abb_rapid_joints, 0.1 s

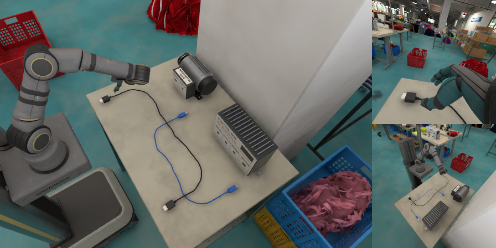R joints -29 32 -41 98 62 92 -89, 414 117 94, -50 20 -84, 35 94 2, 44, tips 12 11 104, 18 68 105, 3 68 105. Torso joints 495. Base. Camera 230 -638 925, 33 43 -84, 82 -57 3
MoveAbsJ [-29.3,31.8,-41.0,97.8,62.1,91.7,-88.8], vmax, fine, tool0;
g_MoveTo 43.9;
Set_thumb [12.4,11.1,104.4];
Set_index [17.7,67.5,105.2];
Set_middle [3.5,67.7,104.8];
Set_torso [495.2];
Set_base [0.0,0.0,0.0];

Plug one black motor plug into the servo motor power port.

MoveAbsJ [-32.1,34.9,-38.0,96.4,57.1,93.3,-96.9], vmax, fine, tool0;
g_MoveTo 44.4;
Set_thumb [12.2,10.7,104.5];
Set_index [17.7,67.7,105.2];
Set_middle [3.4,67.8,104.8];
Set_base [0.0,0.3,0.0];
